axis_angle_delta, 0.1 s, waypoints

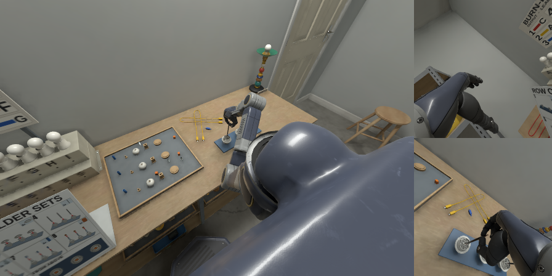R 423 -533 165, 0 0 -100, 97 -25 0, 0, tips 18 36 106, 19 52 108, 7 45 63, -10 43 56, -22 42 51. L 398 457 393, 34 71 -62, -45 -46 -77, 96, tips 15 12 123, 21 -106 124, 4 -106 125, -13 -107 122, -28 -104 102. Base. Head -43 49. Camera 89 -54 716, 47 -45 -76, -69 -73 0

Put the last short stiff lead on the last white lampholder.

right position: 0.4 -0.5 -1.9; rotation: 0.74 -0.17 -0.65 0.8; thumb: 0.2 1.6 -0.9; index: 0.4 -1.7 -1.3; ring: 0.0 0.0 0.0; little: 0.1 -0.1 0.1
left position: 0.0 0.1 0.0; rotation: -0.98 0.17 0.08 0.1
base: 0.0 -0.1 0.0
head: 0.4 0.0
